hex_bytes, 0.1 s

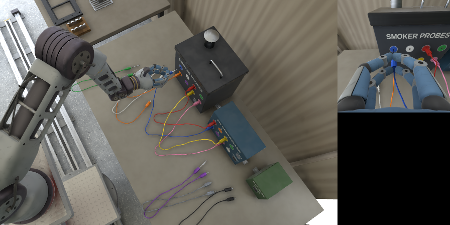R -14 989 528, 81 35 47, 50 -1 -86, 0, tips 19 -7 145, 18 4 144, -18 10 146, -18 -9 146. Base. Camera 1175, 0 95 32, 100 0 0

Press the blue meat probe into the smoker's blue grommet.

81F7FE84F800800800FFF800800800800800800800800800800800800800800800
